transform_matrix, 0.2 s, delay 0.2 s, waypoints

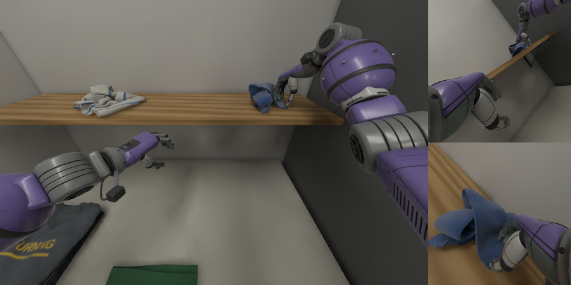R 651 -267 1272, 7 2 -100, 94 32 7, 46, tips 15 16 125, 21 77 126, 4 77 125, -13 77 121. L 444 153 1164, 54 -28 -79, -70 38 -61, 46, tips 15 -16 124, 21 -77 125, 4 -77 126, -13 -78 122. Base. Head 0 34. Camera 94 0 1451, 83 0 -56, 0 -100 0
right matrix: -0.320 0.945 0.066 0.651 0.947 0.320 0.019 -0.267 -0.003 0.068 -0.998 1.272; gripper: 0.046; thumb: 0.015 0.016 0.125; index: 0.021 0.077 0.126; middle: 0.004 0.077 0.125; ring: -0.013 0.077 0.121
left matrix: -0.473 -0.698 0.538 0.444 -0.881 0.377 -0.285 0.153 -0.005 -0.609 -0.793 1.164; gripper: 0.046; thumb: 0.015 -0.016 0.124; index: 0.021 -0.077 0.125; middle: 0.004 -0.077 0.126; ring: -0.013 -0.078 0.122
base: 0.000 0.000 0.000
head: -0.001 0.599

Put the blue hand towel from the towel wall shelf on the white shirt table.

right matrix: -0.321 0.945 0.066 0.651 0.947 0.320 0.020 -0.267 -0.002 0.069 -0.998 1.269; gripper: 0.047; thumb: 0.015 0.015 0.125; index: 0.021 0.078 0.126; ring: -0.013 0.076 0.121
left matrix: -0.473 -0.699 0.535 0.437 -0.881 0.379 -0.284 0.151 -0.004 -0.606 -0.795 1.161; gripper: 0.047; thumb: 0.014 -0.015 0.125; middle: 0.004 -0.078 0.125
head: -0.003 0.598
